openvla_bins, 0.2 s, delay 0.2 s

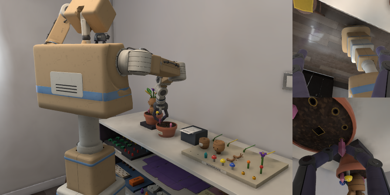R 92 145 1605, 1 81 59, -99 -5 9, 8, tips 0 -12 146, 0 14 146. L -293 -265 1584, 0 98 20, 87 10 -49, 126, tips 0 75 146, 0 -74 147. Base. Camera 565, -1 -98 -20

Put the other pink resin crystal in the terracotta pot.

128 131 128 128 128 128 0 128 128 128 128 128 128 128 128 128 128 128 128 255 128 128 128 128 128 128 128 128 128
